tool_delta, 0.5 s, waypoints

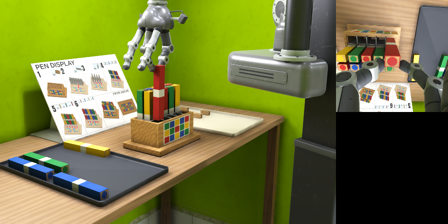R -35 151 1236, -2 100 -4, -58 -5 -81, 24, tips 0 -25 176, 30 110 169, 0 22 178, -30 105 170. Base. Camera 433, 0 24 97, 100 0 0

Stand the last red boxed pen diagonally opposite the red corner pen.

R497500514500500500485t500503499i500504497m500495498r500500500
